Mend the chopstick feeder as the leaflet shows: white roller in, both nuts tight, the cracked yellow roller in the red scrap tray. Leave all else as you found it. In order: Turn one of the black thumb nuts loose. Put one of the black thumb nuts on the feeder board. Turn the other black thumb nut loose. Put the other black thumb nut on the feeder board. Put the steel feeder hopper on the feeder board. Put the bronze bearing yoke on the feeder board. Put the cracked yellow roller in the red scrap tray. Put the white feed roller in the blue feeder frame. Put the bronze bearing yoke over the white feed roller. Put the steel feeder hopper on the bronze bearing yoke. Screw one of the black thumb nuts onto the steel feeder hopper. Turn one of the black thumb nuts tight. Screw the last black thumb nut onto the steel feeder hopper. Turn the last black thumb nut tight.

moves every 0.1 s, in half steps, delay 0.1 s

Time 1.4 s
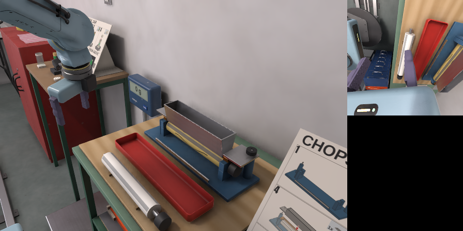C529 R443583402496599513548490587072e421500324

hold
R500496500
R500486500e500486500
R500474500e500472500
R500462500e500462500
R500452500e499458497
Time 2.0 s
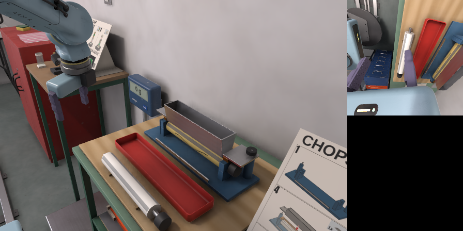C529 R443579402496599513548490587072e421497323

R500448500e499456497
R500452500e498458499
R500458500e500460500
R500464500e502460501
R500460500e500460500
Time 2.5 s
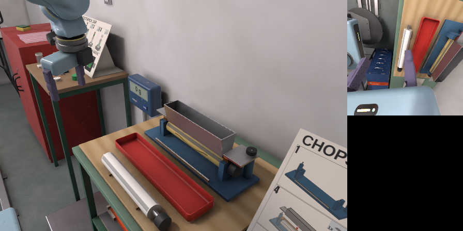C529 R443566402496599513548490587072e420485323

R500460500e500460500
R500462500e500460500
R500464500e501460503
R500462500e500460500
R500460500e500460500
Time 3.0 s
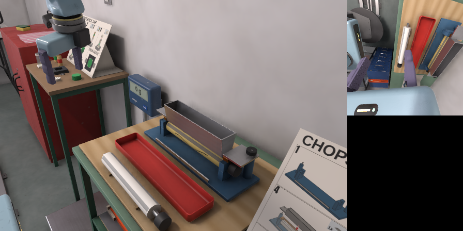C529 R443555402496599513548490587072e420474323

R500458500e500458500
R500462500e500458500
R500470500e503460504
R500482500e503472504
hold
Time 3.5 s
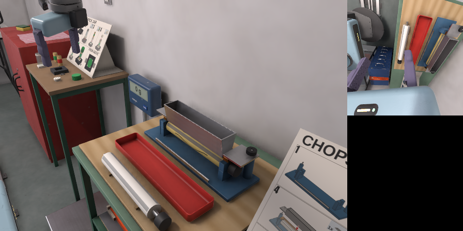C529 R443545402496599513548490587072e421463323

hold
hold
hold
hold
B500503500
B500513500
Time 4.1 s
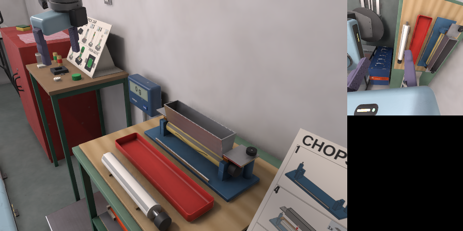C529 R443545402496599513548490587072e421462324

B500528500
B500542500
B500548501
B500545501
B500536500
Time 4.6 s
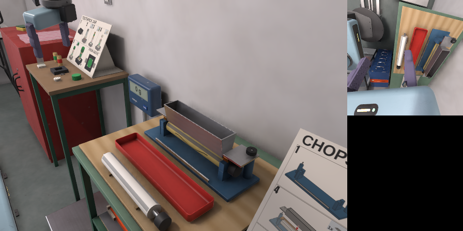C529 R431545417496599513548490587072e411462336

B500521500
hold
hold
hold
hold
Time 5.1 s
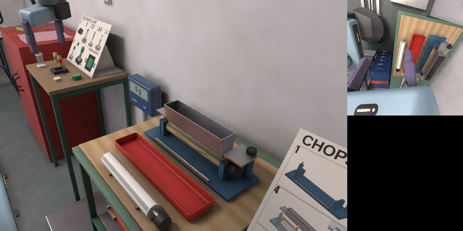C529 R427545423496599513548490587072e405462345

hold
hold
R521512512500500500463
R545524523498500499500
R568538534
R583548540497502498500
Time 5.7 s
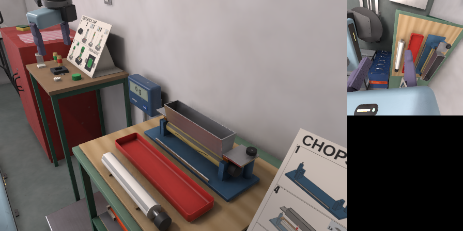C529 R431548425496599513548491587064e407463348

R590554544496502500500
R594558546496502500500
R592556545495500497500
R594558546495500497500
R593560547497502498500
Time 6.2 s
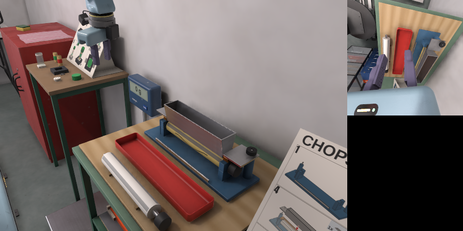C529 R455562437497600508548494587035e423474367

R592560545497502498500
R592558545497500498500
R592560545497500498500
R592562545495502497500
R590562544
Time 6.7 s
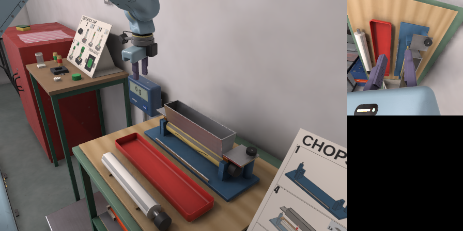C529 R480579449498600504549498587035e439494384

R584562542497502498500
R575558538497502498500
R555550529
R534540517498500499500
R517520507
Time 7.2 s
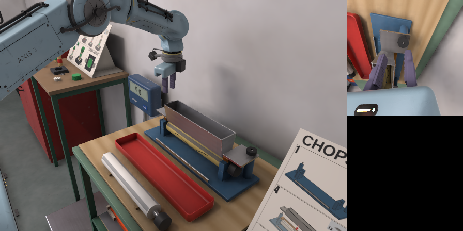C529 R500595459499600500550501586035e452522396

R504506505
hold
R500500500
R500506500
R501526498
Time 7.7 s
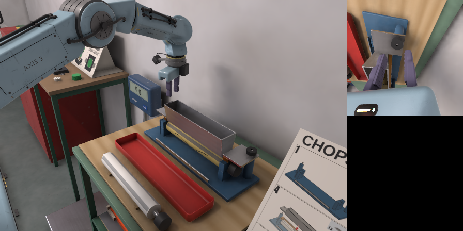C529 R503597460500600499550501586035e453527398

R499548497501498498500
R497554496
R496544495
R499526497
hold
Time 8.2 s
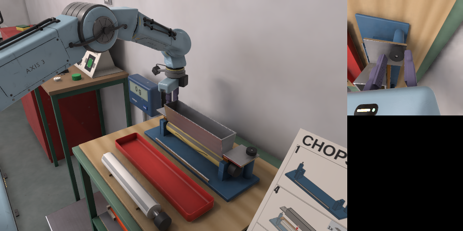C529 R502608459500600499549500587035e454530398

hold
hold
R498500499500498500465
R497500498499486502500
R492500498497448501500
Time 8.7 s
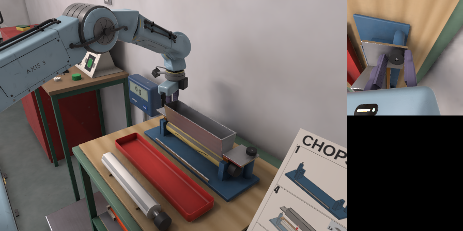C529 R502609459500600499548500588031e454530398

R490500501500408500500
R488500500500390500500
R488500498500388500500e516492484
R489500496500386500500
R490500494500386500500
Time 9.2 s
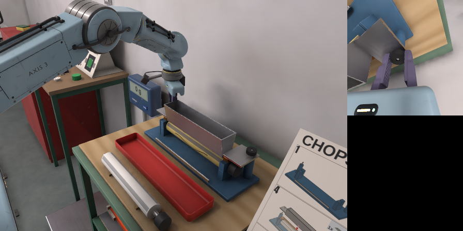C529 R499609459500600499462501593025e457528396

R491500491500386500500
R494500490500388500500
R497500489500388500500
R498500487502390501500
R500500488502392501500
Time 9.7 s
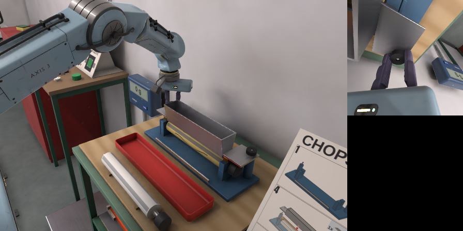C529 R497609456500600498401500512025e460526391

R501500489500394500500
R505500491500396500500
R507500492502398501500
R508500493502398501500e527512476
R510500494500400500500e526516478
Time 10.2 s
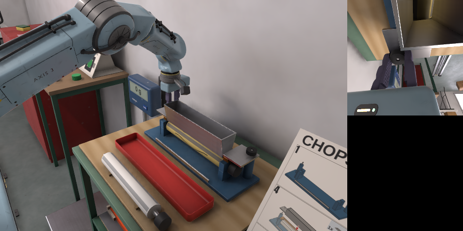C529 R498609453500600499435499424025e465526387

R509500496500400500500
R510500499500402500500
R509500500500410500500e522524485
R506500501500444500500e519522486
R503500499500480500500
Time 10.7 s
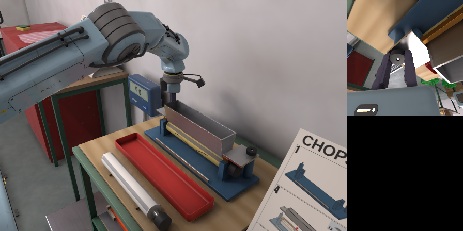C529 R501609453500600499517499401025e471530382

R500500500
hold
R500500500500500500510
R499500497
R498500495500508500500
R494502494500546500500e483476509
R488502493500586500500e458456527
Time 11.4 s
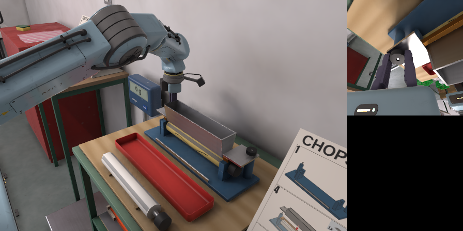C529 R501609453501600499519499402025e472531381

R484502496499602502500e452458528
R485500498499604502500
R489496508500604500500
R490500510500604500500
R490500513500606500500
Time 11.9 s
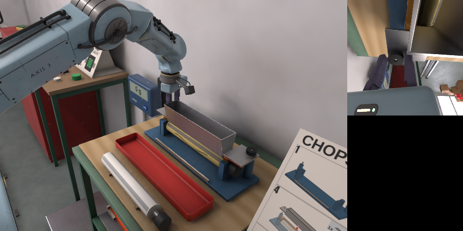C529 R498609453500600499435499424035e463523388

R494500515498606499500
R496500516498608499500
R497500517500612500500
R503500515500614500500
R507500516500612500500
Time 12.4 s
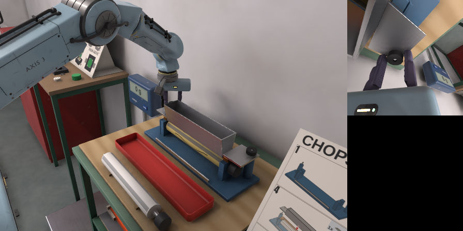C529 R496609457500600499401500516035e456524394

R510500515500612500500
R512500511500614500500
R514500508500614500500
R516502504499612502500
R515502502499612502500
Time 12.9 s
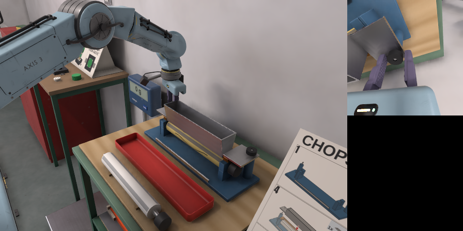C529 R499609460501600499466501594035e452528400

R517500498500614500500
R515500494500614500500
R514500492500612500500
R513500489500610500500
R510500487500610500500
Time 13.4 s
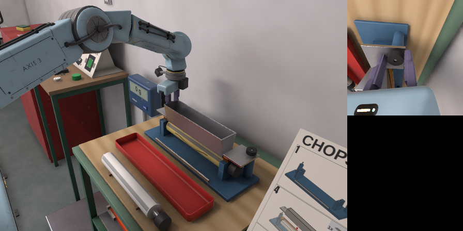C529 R503609459500600499566501575035e450532402

R506500485500610500500
R503500483500610500500
R498500483500612500500
R494500485500610500500
R491500492500594500500
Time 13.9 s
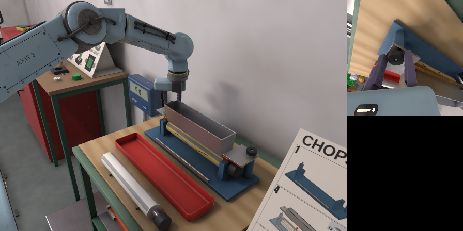C529 R504609455500600498598499480035e446531405

R493500496500554500500
hold
hold
R497500501500496500465
R499498502500484500500
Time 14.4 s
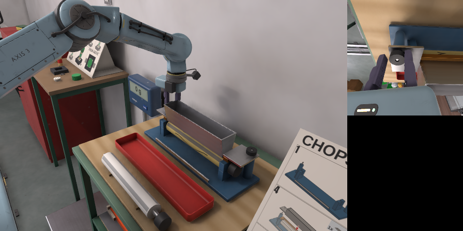C529 R503609454500600499580499440035e442530406

R499498506500446500500
R501498510500408500500
R500498512500390500500
R498498512500386500500
R496498511500386500500
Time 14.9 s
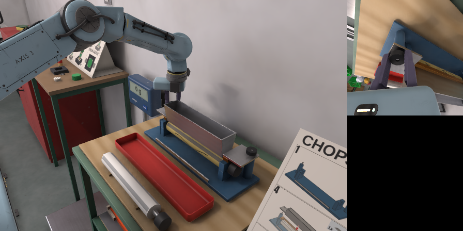C529 R504609456501600499600499494026e446530404

R494498510500384500500
R491498509500386500500
R489498508500384500500
R488500505500384500500
R487500502500386500500
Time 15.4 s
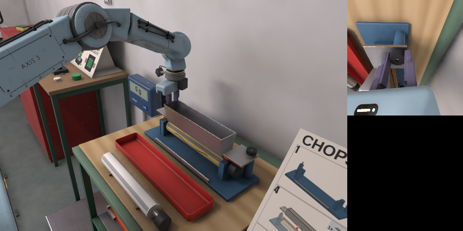C529 R502609459501600499554501584026e450530402

R487500499500384500500
R488500498500386500500e517486482
R490500494500386500500
R491500492500384500500
R491500491500386500500
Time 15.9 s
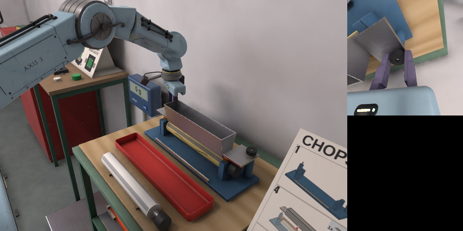C529 R499609459500600499452501588026e453527398

R494500490500386500500
R497500489500388500500
R500500488500386500500
R502500488500388500500
R504500489500392500500
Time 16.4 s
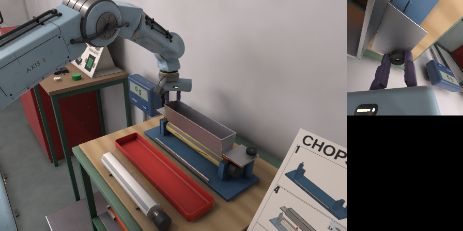C529 R497609456500600499400500500026e458524393

R507500492500394500500
R507500492500396500500
R509500496500398500500
R509500496500396500500
R510500499500398500500
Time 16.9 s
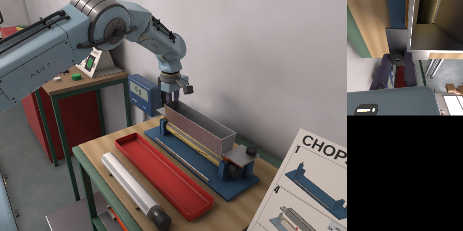C529 R499609453500600499445499416026e463524388

R509500500500400500500e529522482
R508500502499414502500e533530475
R503500502499450502500e522522485
hold
hold
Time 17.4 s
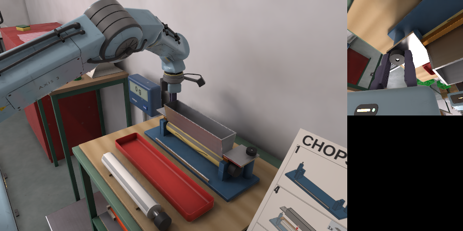C529 R501609453501600499520499402026e469529383

hold
R498500499500500500510
R497500496500508500508
R493500496499544502500e479480513
R489500496500580500500e459464528
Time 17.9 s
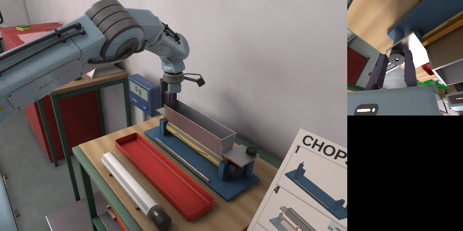C529 R501609452501600499519499402037e470528383

R486498501500598500500e460468526
R487498502500602500500
R490500506500602500500
R488500509500604500500
R490500513500606500500
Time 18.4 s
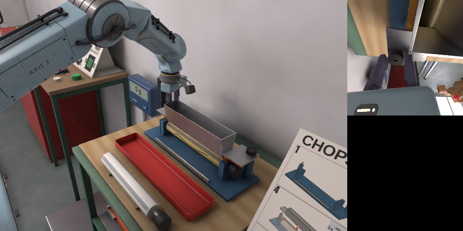C529 R498609453500600499438499422035e461522389

R494500515500608500500
R496500516500612500500
R497500517500610500500
R502502517498610499500
R507500516498612499500
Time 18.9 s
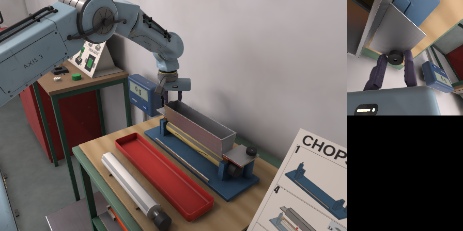C529 R496609456500600499401500514035e455523395

R508500514500616500500
R513500510500616500500
R514502508500614500500
R515502506500614500500
R517500503500614500500
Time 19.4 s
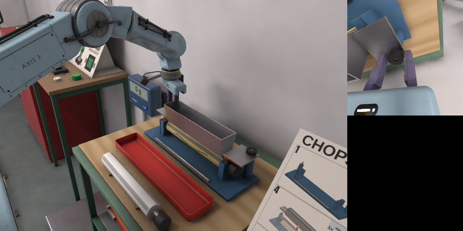C529 R499609460501600499465501594035e450528401

R517498498500612500500
R515502494502610501500
R514502492502610501500
R513500489500610500500
R510500487499612502500
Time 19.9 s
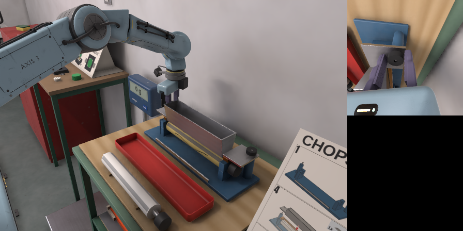C529 R503609459500600499564500577035e449532403

R506500485499610502500
R504500484500612500500
R500500484500610500500
R494500485500612500500
R491500488500612500500
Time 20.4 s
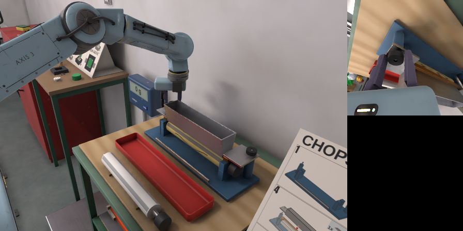C529 R504609455500600499598500483035e445532406

R490500494500590500500
R493500496500546500500
hold
hold
hold
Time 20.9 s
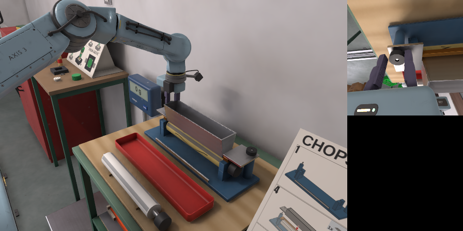C529 R503609453500600499569499428035e440531408

R501500503500494500465
R501498503500484500500
R503498506500446500500
R503498511500406500500
R502500513500390500500
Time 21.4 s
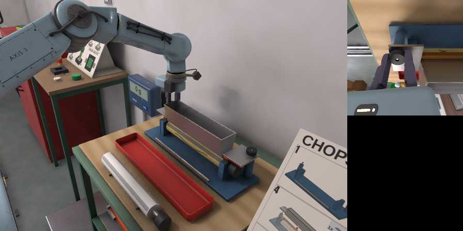C529 R503609454500600498582499442027e441531407

R501500514500388500500
R498500512500388500500
R496500511502388501500
R494500510502388501500
R492500509500388500500
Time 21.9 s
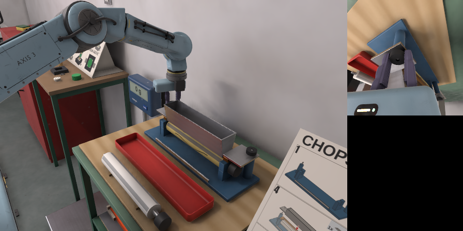C529 R503609457500600498591500541026e447531404

R489500508500388500500
R488500505500390500500
R487500502500390500500
R488500500500390500500
R488500498500390500500
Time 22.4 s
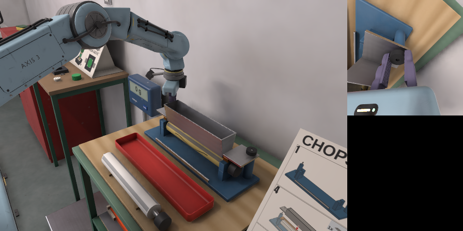C529 R501609459501600498510501599026e450529402

R489500496500388500500
R491500492500388500500
R491500491500390500500
R494500490500390500500
R497500489500392500500
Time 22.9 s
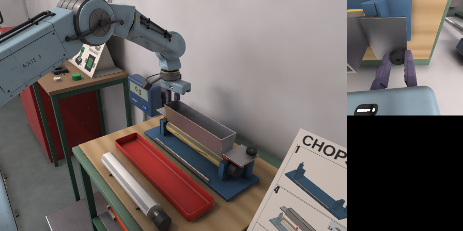C529 R498609458501600499419501558026e453525397

R500500488500392500500
R502500488500388500500
R504500489500390500500
R506500490500392500500
R508500491500394500500
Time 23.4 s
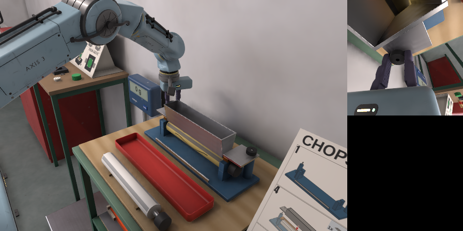C529 R497609455501600499408500460026e458523392

R508500493500398500500
R509500496500398500500
R511500497500400500500
R512500500500398500500e525520484
R509500500500414500500e532526479
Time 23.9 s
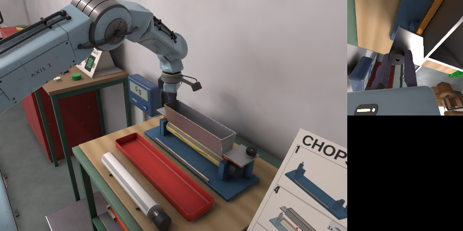C529 R500609453500600499482499402026e464524387

R506500501500454500500
hold
hold
R501500498500500500510
R500500496500506500509
